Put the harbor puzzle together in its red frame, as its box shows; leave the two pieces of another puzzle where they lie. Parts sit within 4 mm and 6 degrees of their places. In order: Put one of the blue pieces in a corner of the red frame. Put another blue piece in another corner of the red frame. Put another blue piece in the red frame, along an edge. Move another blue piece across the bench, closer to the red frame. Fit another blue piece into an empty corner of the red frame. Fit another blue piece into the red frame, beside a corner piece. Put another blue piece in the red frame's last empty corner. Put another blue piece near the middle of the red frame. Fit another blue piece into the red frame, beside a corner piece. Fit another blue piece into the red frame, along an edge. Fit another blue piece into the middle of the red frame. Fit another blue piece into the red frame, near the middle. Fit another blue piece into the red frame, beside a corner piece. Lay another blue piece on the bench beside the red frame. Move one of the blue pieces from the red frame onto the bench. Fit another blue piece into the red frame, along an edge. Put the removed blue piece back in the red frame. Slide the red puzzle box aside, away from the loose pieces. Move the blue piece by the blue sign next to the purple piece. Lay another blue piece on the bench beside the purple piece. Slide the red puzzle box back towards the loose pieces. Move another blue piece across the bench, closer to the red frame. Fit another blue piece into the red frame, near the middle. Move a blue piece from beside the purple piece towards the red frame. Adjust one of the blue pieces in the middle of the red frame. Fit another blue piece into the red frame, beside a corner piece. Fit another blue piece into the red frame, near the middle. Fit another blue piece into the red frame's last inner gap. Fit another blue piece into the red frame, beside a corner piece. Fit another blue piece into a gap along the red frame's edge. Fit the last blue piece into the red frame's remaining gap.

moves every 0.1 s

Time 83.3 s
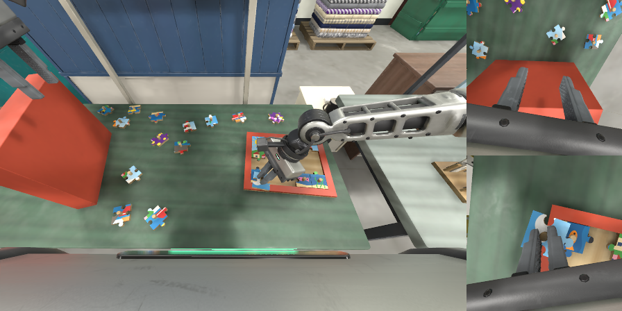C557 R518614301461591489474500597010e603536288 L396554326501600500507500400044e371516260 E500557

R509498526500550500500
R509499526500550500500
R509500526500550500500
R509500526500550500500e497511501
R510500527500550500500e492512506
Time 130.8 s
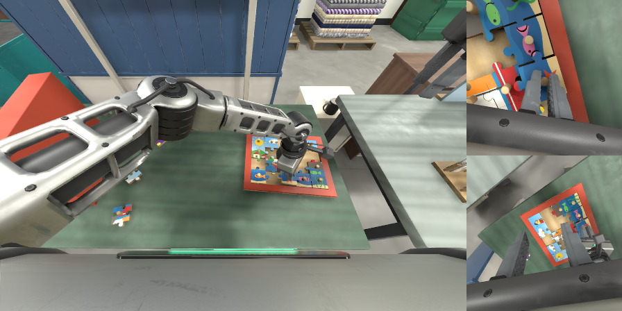C557 R596554325500600500465500406044e621524262 L546627309522596484441500419010e469548302 E500557

L501501501494499493500
L501502501490498487500
L500502501492499490500
L500501500497500496500
hold
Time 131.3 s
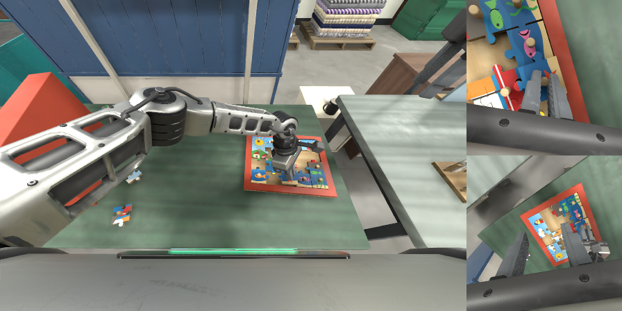C557 R596554325500600500465500406044e621524262 L547628309534591475443499418010e464553303 E500557

hold
hold
hold
L500502499
L500504498
L500505498
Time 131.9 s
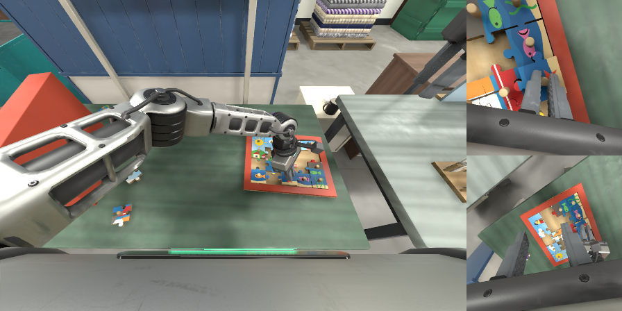C557 R596554325500600500465500406044e621524262 L546629309534591475443499418010e464553303 E500557

L500504499
L500504500
L500506500
L500508500
L500510500
